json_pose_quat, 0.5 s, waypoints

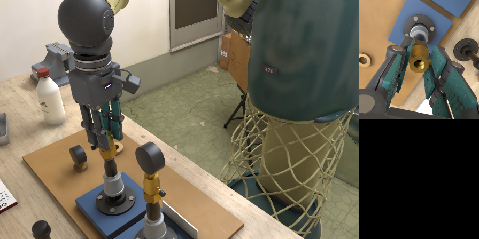R 842 39 231, 0 0 -100, 97 25 0, 26. Base. Camera 1080 528 620, -55 -62 -56, -74 67 0
{"arm": {"position": [0.842, 0.039, 0.231], "rotation": [0.000, 0.612, 0.791, -0.002], "gripper": 0.026}, "base": [0.000, 0.000, 0.000]}

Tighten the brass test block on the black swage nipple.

{"arm": {"position": [0.842, 0.039, 0.230], "rotation": [0.000, 0.610, 0.792, -0.004], "gripper": 0.041}}
